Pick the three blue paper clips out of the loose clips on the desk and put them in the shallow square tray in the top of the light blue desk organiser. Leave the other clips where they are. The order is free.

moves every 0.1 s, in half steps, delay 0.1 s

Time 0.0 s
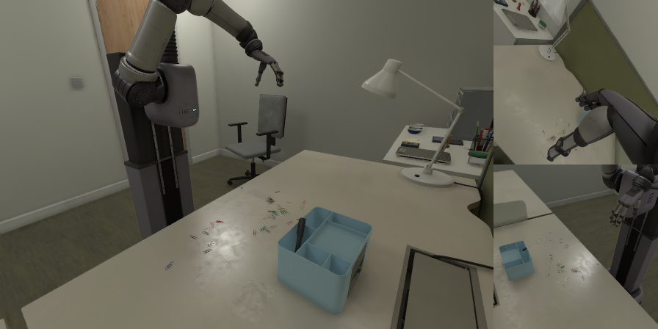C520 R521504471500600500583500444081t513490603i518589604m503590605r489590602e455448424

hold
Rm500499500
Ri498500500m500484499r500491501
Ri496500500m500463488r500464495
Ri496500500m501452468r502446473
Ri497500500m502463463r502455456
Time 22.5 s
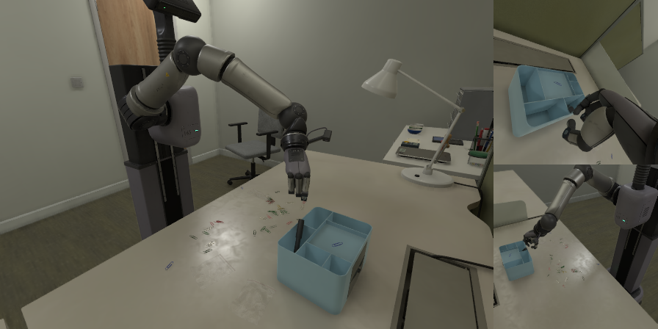C520 R531565367508600495484497401004t514527591i515551592m505536562r492534555e467485410

R454516600501546502500
R454518600501546502500
R454518600500546500500e508500523
R454518600501546502500e506508503
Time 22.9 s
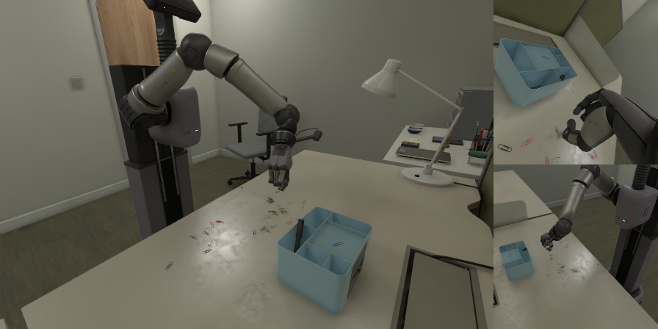C520 R523568385506600493457497410004t514527591i515551592m505536562r492534555e469482419

R455518597501546502500e507514492
R457518596501546502500e508514493
R457518596500548500500e511516494
R456518599500548500500e510518493
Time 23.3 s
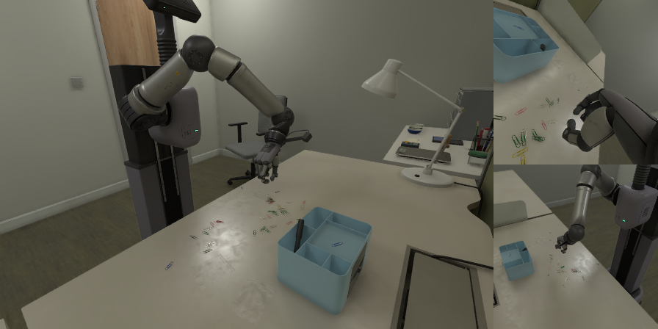C520 R515571402504600492434496425004t514527591i515551592m505536562r492534555e470484419

R456518599500546500500e510524485
R454518600500546500500e510524490
R454518600500546500500e512528489
R453520603500546500500e514532488
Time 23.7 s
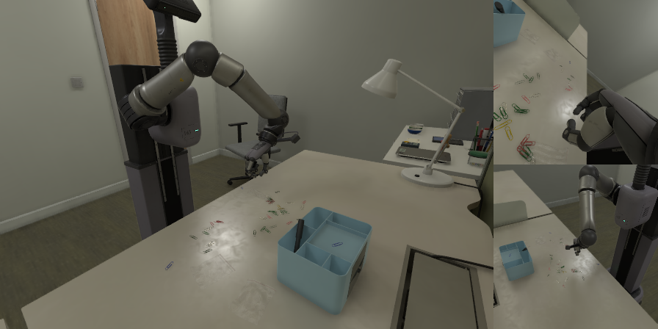C520 R507575421501600491414496449004t514527591i515551592m505536562r492534555e472487418

R452524601501546502500e516538487
R456534595502544499500e519548485
R462544585502542499500e520558482
R470552566500536500500e520564482
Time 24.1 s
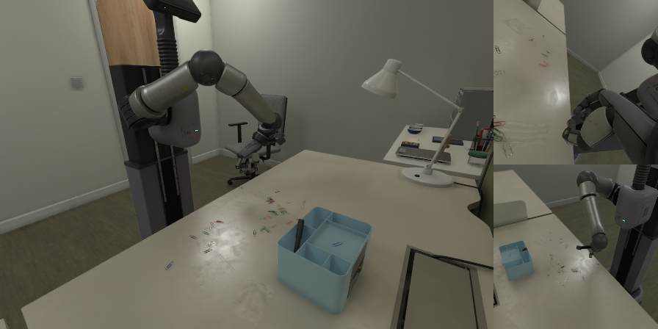C520 R500578437499600491404496472004t514527591i515551592m505536562r492534555e474494416

R478552551500530500500
R486546533500522500500
R489534522502516499500
R494520510
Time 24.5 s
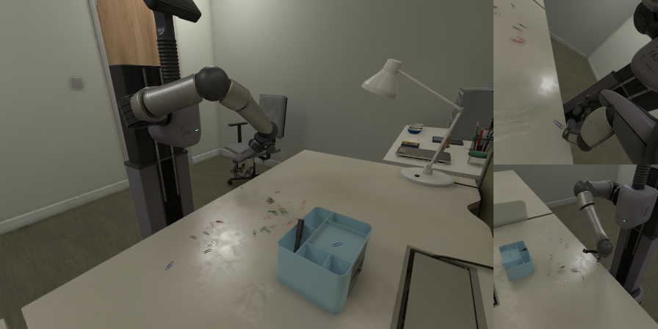C520 R495587448497600491400497492004t514527591i515551592m505536562r492534555e478503414

hold
R499502503
hold
hold
R500514496
